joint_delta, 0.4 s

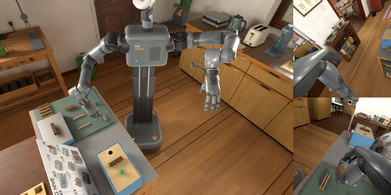R joints -29 42 15 123 77 -72 -22, 349 -351 115, -21 27 -94, 87 50 -5, 14, tips 16 24 123, 25 66 125, 6 44 64, -13 41 57. L joints 78 93 -60 106 -94 69 -144, 557 252 443, 0 0 -100, -100 0 0, 96, tips 17 13 122, 29 -106 123, 6 -107 125, -18 -107 121. Torso joints 822. Base. Camera 1123 -123 1088, -68 9 -73, 9 99 3

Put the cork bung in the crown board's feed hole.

R672531417434472488597486t501510498i499490497m500501499r500500500 L500500500500500500500500
